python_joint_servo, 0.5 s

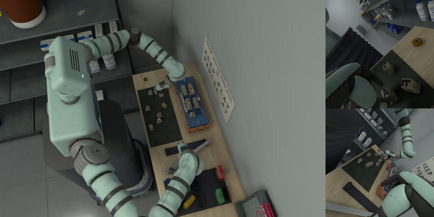R joints 57 84 -60 116 133 -62 -35, 398 -234 178, 0 0 -100, 9 100 0, 60, tips 13 -11 103, 13 88 104, 5 36 63. L joints 68 44 -81 81 144 -110 -91, 398 179 34, 0 0 -100, 100 9 0, 17, tips 13 -19 104, 13 -60 105, 5 -37 62. Torso joints 281. Base. Camera 276 -570 1321, 7 45 -89, 97 -24 -4
right.servo_j([0.996, 1.465, -1.039, 2.021, 2.317, -1.076, -0.617])
right.gripper.move(0.060)
right.move_thumb(0.013, -0.011, 0.103)
right.move_index(0.013, 0.088, 0.104)
right.move_middle(0.005, 0.036, 0.063)
left.servo_j([1.184, 0.763, -1.411, 1.419, 2.506, -1.928, -1.591])
left.gripper.move(0.017)
left.move_thumb(0.013, -0.019, 0.104)
left.move_index(0.013, -0.060, 0.105)
left.move_middle(0.005, -0.037, 0.062)
torso.move(0.281)
base.move(0.000, 0.000, 0.000)

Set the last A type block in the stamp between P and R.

right.move_thumb(0.013, -0.010, 0.103)
right.move_index(0.014, 0.089, 0.104)
left.servo_j([1.163, 0.743, -1.408, 1.389, 2.479, -1.918, -1.612])
left.gripper.move(0.007)
left.move_thumb(0.012, -0.025, 0.104)
left.move_index(0.013, -0.051, 0.105)
